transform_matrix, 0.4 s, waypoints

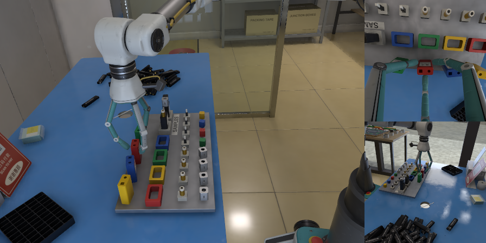R 611 -10 67, 0 0 -100, 29 96 0, 40, tips 0 -26 200, 23 13 200, -23 13 200. Base. Camera 338 584 538, 20 -82 -54, -98 -20 -6
matrix: -0.958 0.288 -0.001 0.611 0.288 0.958 -0.003 -0.010 0.000 -0.003 -1.000 0.067; gripper: 0.040; thumb: 0.000 -0.026 0.200; index: 0.023 0.013 0.200; middle: -0.023 0.013 0.200
base: 0.000 0.000 0.000

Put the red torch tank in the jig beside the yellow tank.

matrix: -0.958 0.288 0.000 0.610 0.288 0.958 -0.003 -0.011 0.000 -0.003 -1.000 0.066; gripper: 0.009; thumb: 0.000 -0.010 0.200; index: 0.008 0.005 0.200; middle: -0.008 0.005 0.200
